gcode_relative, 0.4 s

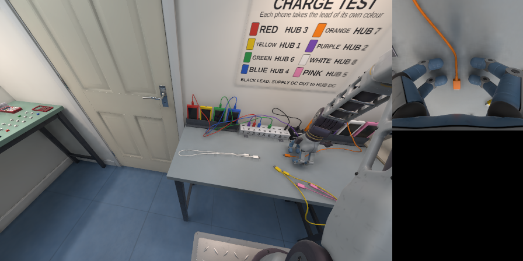R 762 -246 852, 0 0 -100, -100 5 0, 45, tips 18 -31 131, 18 29 130, -18 28 131, -18 -28 131. Base. Head 9 42. Camera 282 203 1415, 73 11 -67, 15 -99 0

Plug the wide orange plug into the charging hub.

G91 G1 X0.0 Y0.0 Z2.0 A0.0 B0.0 C0.0 S46.9
M100 (thumb) -0.1 1.1 -0.1
